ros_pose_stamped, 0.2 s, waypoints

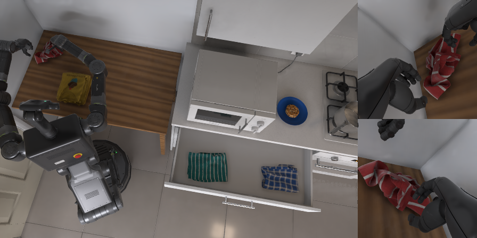R 750 -120 883, 11 5 -99, 93 34 12, 32, tips 15 24 124, 24 72 125, 6 71 125, -10 40 66, -21 39 59. L 742 53 942, -1 1 -100, -92 39 1, 35, tips 15 -22 124, 21 -72 126, 4 -72 125, -13 -72 121, -28 -74 109. Base. Camera -524 -402 2441, 29 -17 -94, -39 -92 5
right_pose: {position: {x: 0.7495, y: -0.1202, z: 0.8830}, orientation: {x: 0.571, y: 0.819, z: 0.050, w: 0.033}}
right_gripper: {position: 0.0318}
right_thumb: {thumb_x: 0.0154, thumb_y: 0.0243, thumb_z: 0.1237}
right_index: {index_x: 0.0237, index_y: 0.0716, index_z: 0.1251}
right_middle: {middle_x: 0.0063, middle_y: 0.0707, middle_z: 0.1247}
right_ring: {ring_x: -0.0099, ring_y: 0.0402, ring_z: 0.0657}
right_little: {little_x: -0.0213, little_y: 0.0394, little_z: 0.0594}
left_pose: {position: {x: 0.7420, y: 0.0533, z: 0.9418}, orientation: {x: 0.552, y: -0.834, z: -0.006, w: 0.003}}
left_gripper: {position: 0.0353}
left_thumb: {thumb_x: 0.0153, thumb_y: -0.0216, thumb_z: 0.1243}
left_index: {index_x: 0.0208, index_y: -0.0720, index_z: 0.1256}
left_middle: {middle_x: 0.0041, middle_y: -0.0719, middle_z: 0.1248}
left_ring: {ring_x: -0.0126, ring_y: -0.0724, ring_z: 0.1215}
left_little: {little_x: -0.0278, little_y: -0.0743, little_z: 0.1091}
base: {forward: 0.0000, left: 0.0000, turn_left: 0.000}

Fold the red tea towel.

right_pose: {position: {x: 0.7665, y: -0.1085, z: 0.8751}, orientation: {x: 0.571, y: 0.819, z: 0.052, w: 0.034}}
right_gripper: {position: 0.0202}
right_thumb: {thumb_x: 0.0158, thumb_y: 0.0360, thumb_z: 0.1213}
right_index: {index_x: 0.0227, index_y: 0.0649, index_z: 0.1237}
right_middle: {middle_x: 0.0063, middle_y: 0.0650, middle_z: 0.1233}
right_ring: {ring_x: -0.0099, ring_y: 0.0402, ring_z: 0.0639}
right_little: {little_x: -0.0213, little_y: 0.0394, little_z: 0.0575}
left_pose: {position: {x: 0.7434, y: 0.0553, z: 0.9446}, orientation: {x: 0.548, y: -0.836, z: -0.003, w: 0.002}}
left_thumb: {thumb_x: 0.0153, thumb_y: -0.0217, thumb_z: 0.1243}
left_index: {index_x: 0.0214, index_y: -0.0723, index_z: 0.1249}
left_ring: {ring_x: -0.0129, ring_y: -0.0723, ring_z: 0.1214}
base: {forward: -0.0002, left: -0.0001, turn_left: 0.000}
